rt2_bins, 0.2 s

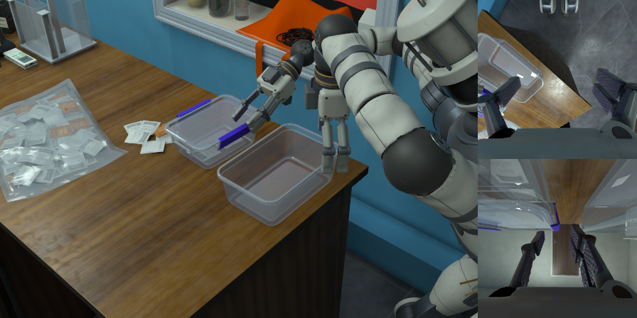R 487 -362 862, 68 59 -44, -66 75 0, 46. L 344 -12 1017, 0 0 -100, 0 100 0, 120. Camera 511 858 1671, 0 -79 -61, -100 3 -4

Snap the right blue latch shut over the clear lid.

0 130 127 127 125 126 131 157 128 128 128 128 128 128 0
